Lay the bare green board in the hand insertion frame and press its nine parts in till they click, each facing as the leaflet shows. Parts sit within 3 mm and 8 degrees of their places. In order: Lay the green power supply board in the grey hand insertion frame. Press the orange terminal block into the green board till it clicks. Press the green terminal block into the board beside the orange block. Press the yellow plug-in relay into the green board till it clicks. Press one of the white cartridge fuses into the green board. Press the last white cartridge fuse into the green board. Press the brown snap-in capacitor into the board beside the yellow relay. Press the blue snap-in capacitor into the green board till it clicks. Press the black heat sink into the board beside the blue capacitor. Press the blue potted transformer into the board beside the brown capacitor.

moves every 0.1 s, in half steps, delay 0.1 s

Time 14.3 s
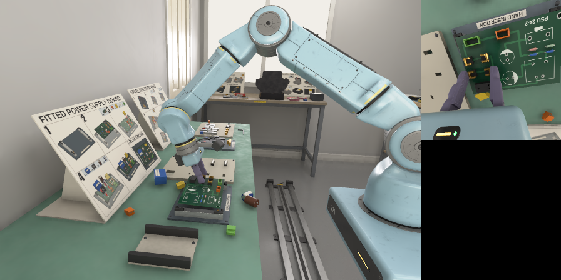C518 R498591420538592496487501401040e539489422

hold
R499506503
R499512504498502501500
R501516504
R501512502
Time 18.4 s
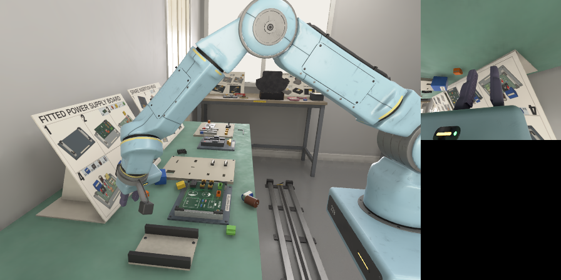C518 R449594393467590529435500424024e526492376

R507502533500510500500
R511502557500516500500
R516500571500520500500
R513500563500518500500
R509500544500512500500
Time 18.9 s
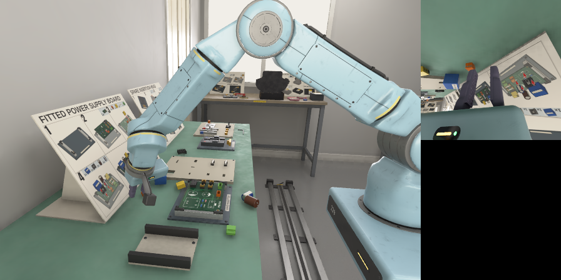C518 R452594406471590533426500433024e526492380

R505500521
R502500506
hold
hold
R504514524500502500500
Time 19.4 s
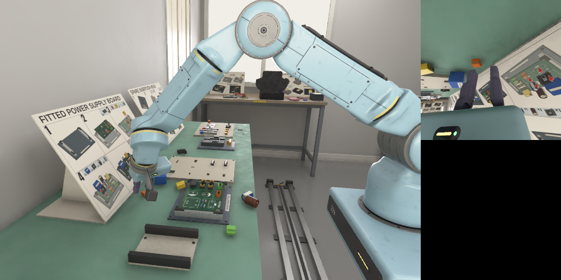C518 R453594410472590534423500436024e526492383

R507526544500504500500
R506532536
R502526512
R502520499
R501512502
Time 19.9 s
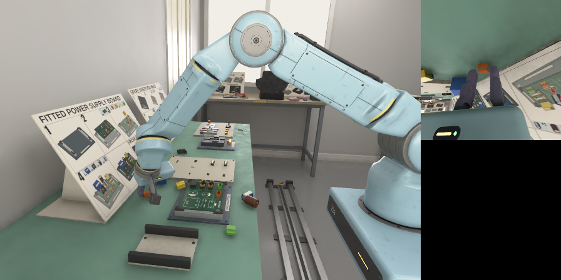C518 R454601416473590534422500437024e524496386

R503508501
R502504499500500500476
hold
hold
hold
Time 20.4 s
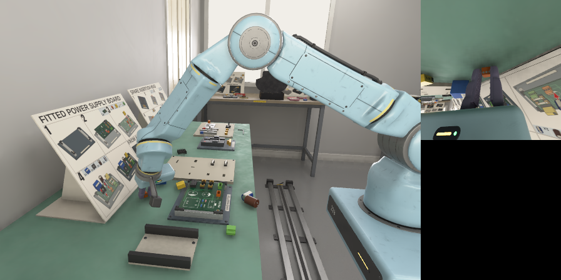C518 R454602416473590534422500437016e523497385

hold
hold
R500496500
R500482500
R502470499497500499500
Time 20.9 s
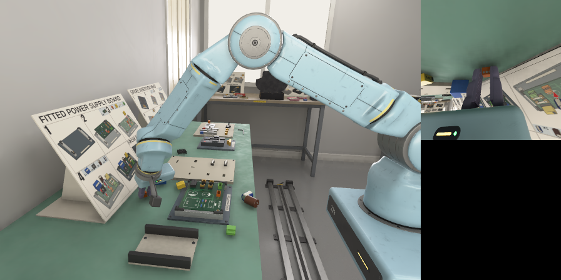C518 R454602416473590534422500437015e523496385

R508468499494496494500
R519474500488492489500
R539478497478486478500
R557480493468478469500
R568482494461474461500
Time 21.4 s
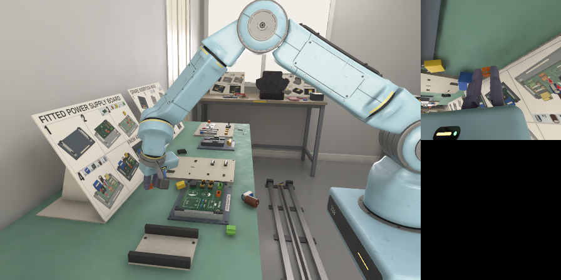C518 R461594415482596521427501431015e528490396

R575484491458470453500
R578486488459468449500
R583486488460468444500
R583486488463468441500e487534524
R583490488468468439500e471536489
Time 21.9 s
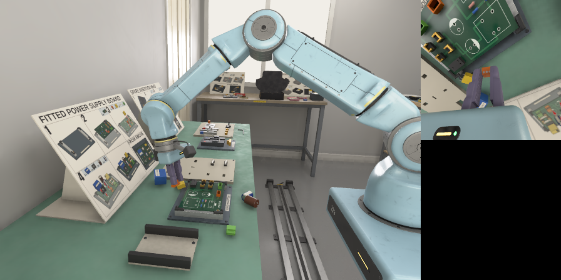C518 R481589413526596485450500414015e535491418

R585492488472466436500e464542476
R585496488475466434500
R581498489480470435500
R573502490486472441500
R556504491491478455500
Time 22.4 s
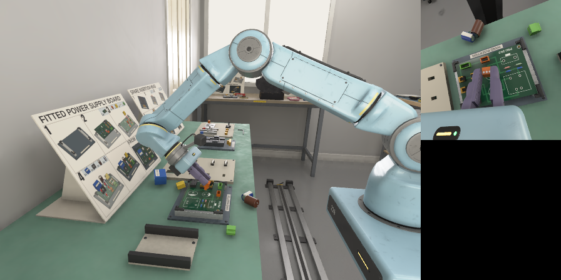C518 R503587410577561481477499403015e527502415

R537506496496486470500
R520506497498492482500
hold
R502502499499498498500
hold
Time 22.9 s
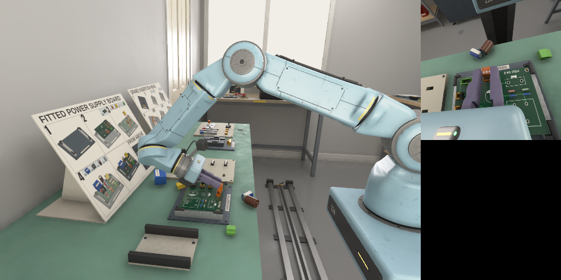C518 R510588409589544488487500401015e523509412

hold
R497502503
R495502510498500501500
R495506510
R498508505
